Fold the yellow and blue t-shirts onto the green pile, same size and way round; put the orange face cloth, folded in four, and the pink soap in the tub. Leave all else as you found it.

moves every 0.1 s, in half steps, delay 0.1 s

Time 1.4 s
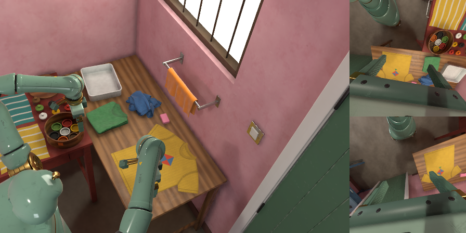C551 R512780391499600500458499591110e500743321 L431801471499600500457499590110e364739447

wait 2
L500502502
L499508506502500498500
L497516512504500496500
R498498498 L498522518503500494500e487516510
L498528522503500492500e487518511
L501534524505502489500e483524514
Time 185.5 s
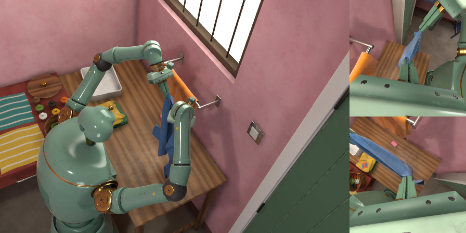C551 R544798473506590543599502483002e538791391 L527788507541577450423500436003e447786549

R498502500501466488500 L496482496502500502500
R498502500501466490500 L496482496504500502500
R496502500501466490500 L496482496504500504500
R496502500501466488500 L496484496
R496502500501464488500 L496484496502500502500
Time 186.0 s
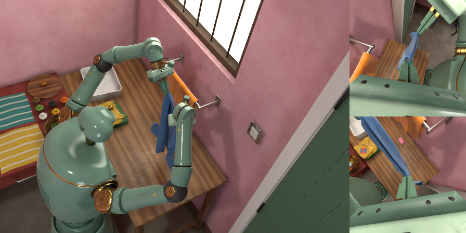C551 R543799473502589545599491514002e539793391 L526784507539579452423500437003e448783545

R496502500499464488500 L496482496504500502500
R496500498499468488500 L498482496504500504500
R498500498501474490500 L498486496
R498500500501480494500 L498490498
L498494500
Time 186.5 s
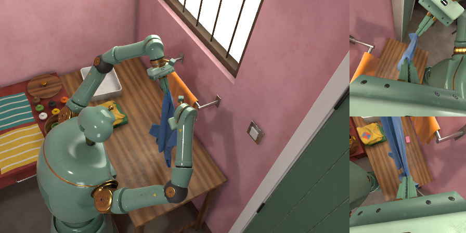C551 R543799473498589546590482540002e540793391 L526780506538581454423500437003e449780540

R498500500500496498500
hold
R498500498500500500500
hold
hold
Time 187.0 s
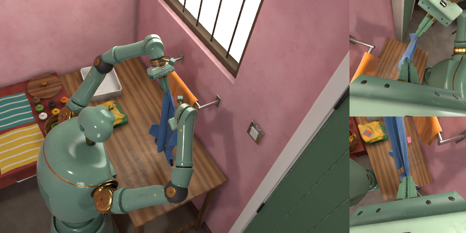C551 R543799474497589546589482541002e540793391 L526780506538581454423500437003e449780540

hold
hold
hold
hold
hold
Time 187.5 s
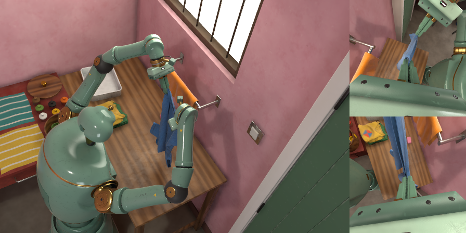C551 R543799474497589546589482541002e540793391 L526780506538581454423500437003e449780540

hold
hold
hold
hold
hold
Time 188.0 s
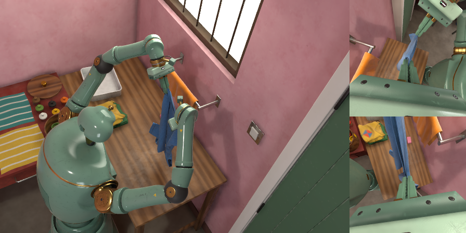C551 R543799474497589546589482541002e540793391 L526780506538581454423500437003e449780540

hold
hold
hold
hold
hold
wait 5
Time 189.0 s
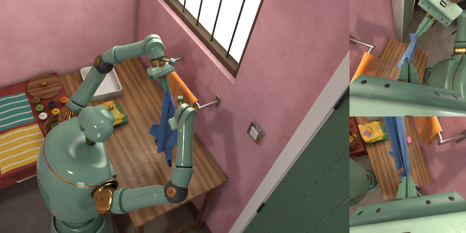C551 R543799474497589546589482541002e540793391 L526780506538581454423500437003e449780540

hold
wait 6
R496506504504500504500
R493516513511502511500
R490528519518502516500
R487534524523502522500
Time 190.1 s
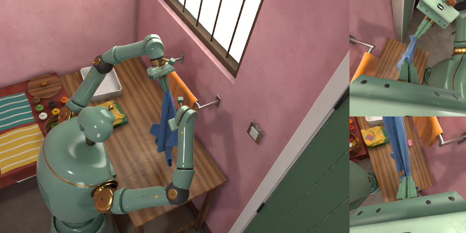C551 R541803476492585552591485539002e543799390 L526780506538581454423500437003e449780540

R485536526525502523500
R485536528525504525500
R485538528525504525500e527578491 Le498500500
R485536526525502523500
R488528521520502520500
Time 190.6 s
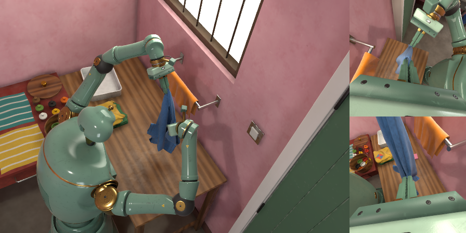C551 R538812484478568569594496534002e550817387 L526780506538581454423500437003e449780540

R490520515516502514500
R493512507
hold
L498496500500500500500
hold
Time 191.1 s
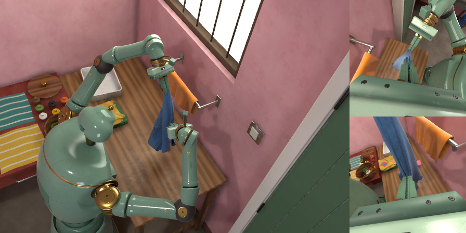C551 R537815486474562574594500533002e552823386 L526780506537581454423500437003e450780540

R500500500
hold
R498500500500500500540
R498500498500500500540
R498500498500500500536 L498498498
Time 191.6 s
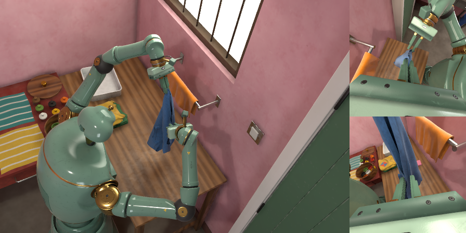C551 R537815486474562574594500533042e552823386 L526780506537581454423500437003e450780539

hold
hold
R500498500
hold
hold
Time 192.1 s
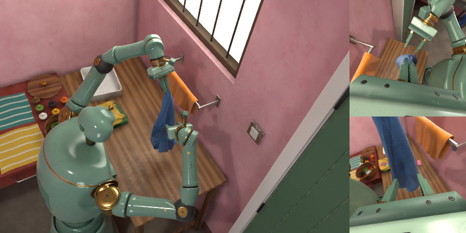C551 R537815486474562574594500533050e552823386 L526780506537581454423500437003e449780540

R498498498
R501496494
R504496485502500502500
R508496479504500502500
R511500473506500501500
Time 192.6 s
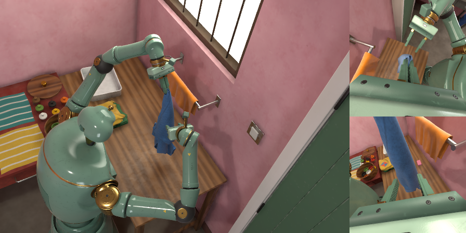C551 R538815483474561575595500533050e551824383 L526780506537581454423500437003e449780540

R512506466506498501500
R514514462508498503500
R517522458511496505500
R519530456513496505500
R519538456513496505500
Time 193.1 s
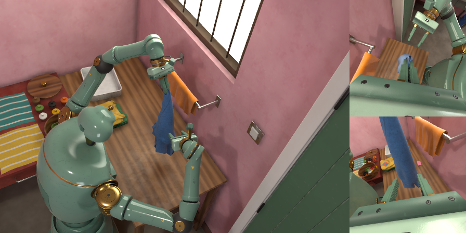C551 R542820473471553580594500535050e549833371 L526780506537581454423500437003e449780540

R517544458513496505500
R516550462511496505500
R515554468509496505500
R511558473508494503500
R509558477506496503500
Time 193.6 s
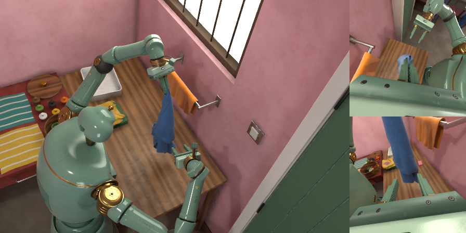C551 R547833464466543583592500538050e543843358 L526780506537581454423500437003e449780540

R508548481504496504500
R505534487504498502500
R501518494
hold
hold
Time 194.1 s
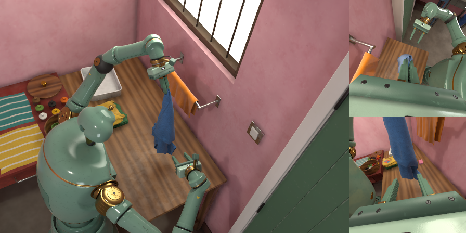C551 R548841461464540584592500539050e540846354 L526780506537581454423500437003e449780540

hold
hold
hold
hold
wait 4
L498498500500494502500
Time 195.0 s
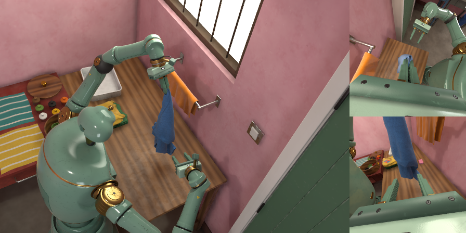C551 R548841461464540584592500539050e540846354 L526780506537581454423500437003e449780540

L498498502497486506500
L498498502495478509500
L498498502493472511500
L498498502493468511500
L498498502493468511500
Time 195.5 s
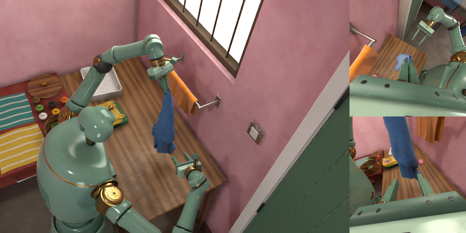C551 R548841461464540584592500539050e540846354 L526780507539582458437491423003e448779539

L498498502493468511500
L498498502493468513500
L498498502493470513500
L498498502493470511500
L498498504493468511500
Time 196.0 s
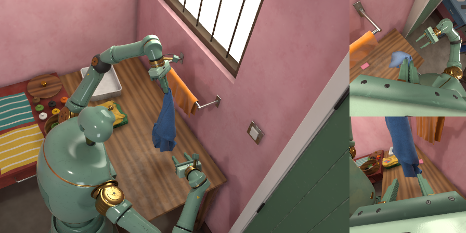C551 R548841461464540584592500539050e540846354 L526780507541584464463479409003e447777537

L498498504493468511500
L498498502493468511500
L498498502491468511500
L498496502489470511500
L498496502489470509500
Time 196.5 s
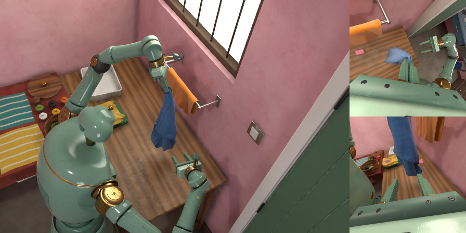C551 R548841461464540584592500539050e540846354 L526779508541586469493469405003e447776535

L500498502489468509500
L498498502489468507500
L498498502489470507500
L498498502489470507500
L500498502489468509500
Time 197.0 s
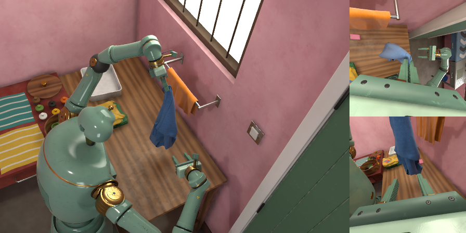C551 R548841461464540584592500539050e540846354 L526779509543586471522459411003e446775535

L500498502489468509500
L498498502489470509500
L498498502489470507500e493492493
L498498502489468507500
L498498500489468507500
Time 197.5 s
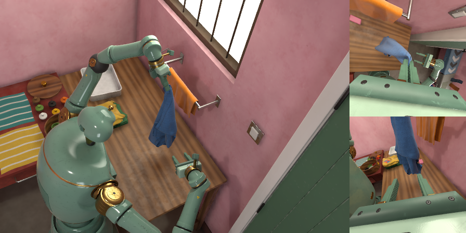C551 R548841461464540584592500539050e540846354 L526779510544586474549453426003e445774533

L498498502487470508500
L498498502487470508500
L498498504487470508500
L498498502487470508500
L500498502487470508500
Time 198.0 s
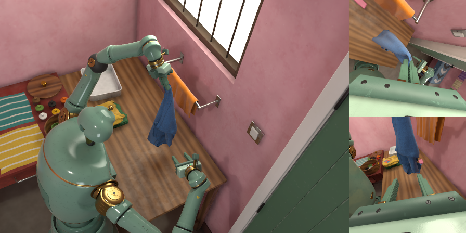C551 R548841461464540584592500539050e540846354 L526779510544586475570450449003e444773533

L500498502487470508500e506504503
L498498502487470508500
L498498502487470508500
L498498502487470508500
L500498502487468508500
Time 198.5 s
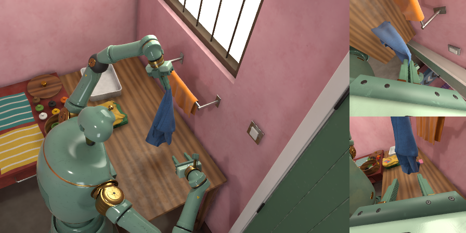C551 R548841461464540584592500539050e540846354 L526779511544587476584451477003e445774533

L500498502487468508500
L498498502487470508500
L498498502489476505500
L498498500492484503500
L498500500496492502500
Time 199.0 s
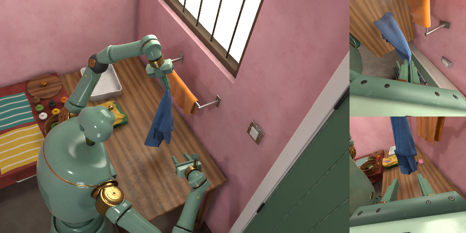C551 R548841461464540584592500539050e540846354 L526779511544587477589455502003e445773533

L498500500498496500500
hold
hold
L498498498
hold
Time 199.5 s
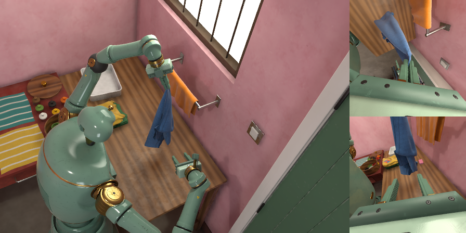C551 R548841461464540584592500539050e540846354 L526779512544587477589455504003e445773533

hold
hold
hold
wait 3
R496500500 L498498500496494502500
L500498498494488503500
